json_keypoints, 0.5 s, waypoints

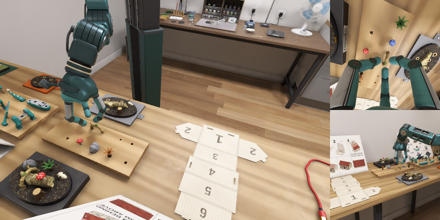R 285 432 80, -1 0 -100, -90 -44 1, 23, tips 0 -20 151, 18 10 151, -17 10 151. Base. Camera 307 887 477, -42 -62 -66, -85 52 5
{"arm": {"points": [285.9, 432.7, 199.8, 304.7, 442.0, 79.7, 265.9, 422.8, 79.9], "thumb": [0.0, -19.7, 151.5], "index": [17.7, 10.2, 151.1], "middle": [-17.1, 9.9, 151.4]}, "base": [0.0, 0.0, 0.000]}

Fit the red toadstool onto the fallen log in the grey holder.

{"arm": {"points": [331.5, 468.9, 196.6, 352.9, 476.5, 76.6, 310.4, 462.2, 76.5], "thumb": [0.0, -20.7, 152.8], "index": [18.3, 10.0, 152.6], "middle": [-17.8, 10.7, 152.6]}, "base": [0.2, 0.0, 0.000]}
